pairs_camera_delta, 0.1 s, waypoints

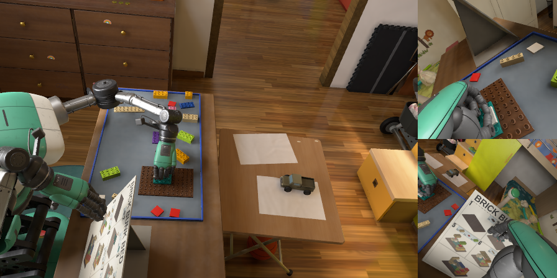R -328 172 893, -12 70 71, 99 6 10, 96, tips 15 -12 123, 21 106 124, 4 106 125, -13 107 122, -28 104 102. L -186 130 1277, -22 70 68, -2 -70 71, 0, tips 18 -39 107, 19 -52 108, 7 -43 74, -10 -40 66, -21 -39 60. Base. Camera 1821, 11 -70 -71

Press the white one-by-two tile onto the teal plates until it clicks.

R: position x=+0 y=-1 z=-1 | L: position x=-1 y=+8 z=+8 rotation rx=+0.7 ry=+3.6 rz=-3.3 thumb thumb_x=+1 thumb_y=-3 thumb_z=-1 index index_x=+1 index_y=+4 index_z=-2 middle middle_x=+0 middle_y=+0 middle_z=-1 ring ring_x=+0 ring_y=-1 ring_z=-1 little little_x=+0 little_y=+0 little_z=-1 | base forward=+0 left=+0 turn_left=+0.0
